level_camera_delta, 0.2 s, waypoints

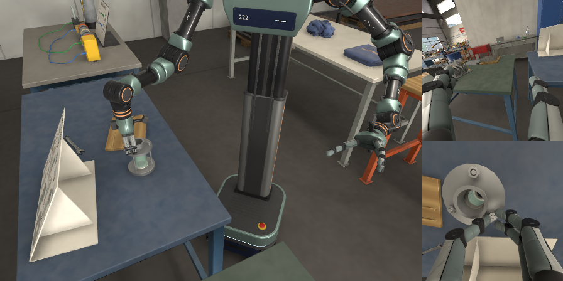R -300 681 853, 0 100 0, 41 0 -91, 5, tips 0 -11 146, 12 12 147, -12 10 146. L 420 561 660, -71 7 -70, -66 28 69, 126, tips 0 75 145, 12 -74 147, -12 -74 147. Base. Camera 808, 0 60 80, 100 0 0

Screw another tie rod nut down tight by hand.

R500495500500518500495t500510496i500489497m500500500 L500500500 B500500500
